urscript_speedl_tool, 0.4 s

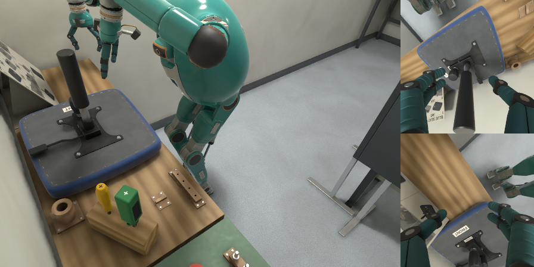R -455 534 1092, 0 100 0, 100 0 3, 75, tips 0 -47 145, 12 46 147, -12 46 146. L -268 424 750, -25 97 -1, 7 0 -100, 80, tips 0 49 146, 12 -48 147, -12 -48 146. Base. Camera 1523, 3 68 73, 100 -4 0

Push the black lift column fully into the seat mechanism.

speedl(in_tool([0.000, 0.000, 0.000, 0.00, 0.00, 0.00]), a=5) # right
rq_move(103) # right
set_thumb([0.000, 0.000, 0.000]) # right
set_index([0.000, 0.000, 0.000]) # right
set_middle([0.000, 0.000, 0.000]) # right
speedl(in_tool([0.077, -0.001, -0.017, 0.00, 0.00, 0.00]), a=5) # left
rq_move(92) # left
set_thumb([0.000, 0.000, 0.000]) # left
set_index([0.000, 0.000, 0.000]) # left
set_middle([0.000, 0.000, 0.000]) # left
set_base([0.000, 0.000, 0.000])
